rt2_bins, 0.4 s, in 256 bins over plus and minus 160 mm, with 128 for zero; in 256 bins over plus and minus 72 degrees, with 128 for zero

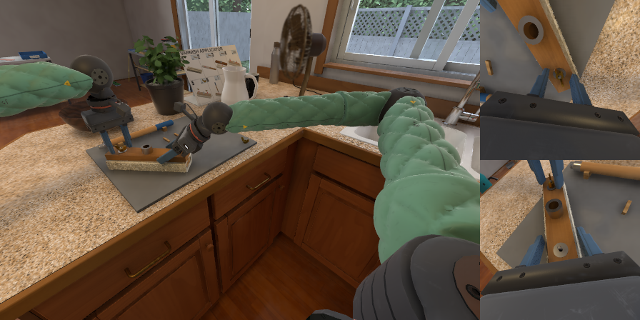R 705 -156 61, 49 66 -58, 80 -60 0, 64. L 787 -43 81, 0 0 -100, -24 97 0, 41. Base. Camera 136 -52 407, 68 -46 -57, -55 -83 0

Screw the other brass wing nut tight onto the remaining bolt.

0 128 128 142 128 128 128 107 127 128 137 126 133 132 160 128 128 128
